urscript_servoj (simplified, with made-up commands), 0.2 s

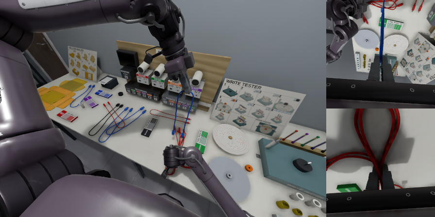R joints 18 6 -57 101 -58 -95 119, 383 60 19, 44 -3 -90, 7 100 0, 6. L joints 143 42 -116 106 -60 48 82, 459 85 417, 4 -44 -90, 100 8 0, 3. Torso joints 742. Base. Head 24 46. Camera 128 34 654, 63 28 -72, 41 -91 0
right: servoj([0.3138, 0.1089, -0.9901, 1.7637, -1.0131, -1.6654, 2.0718])
right: rq_move(240)
left: servoj([2.4977, 0.7297, -2.0163, 1.8429, -1.0404, 0.8444, 1.4379])
left: rq_move(247)
set_torso([0.742])
set_base([0.000, 0.000, 0.0000])
set_head([0.4173, 0.8044])

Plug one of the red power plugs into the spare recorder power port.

right: servoj([0.3133, 0.1082, -0.9900, 1.7635, -1.0127, -1.6668, 2.0720])
right: rq_move(241)
left: rq_move(255)
set_base([0.000, 0.000, -0.0001])
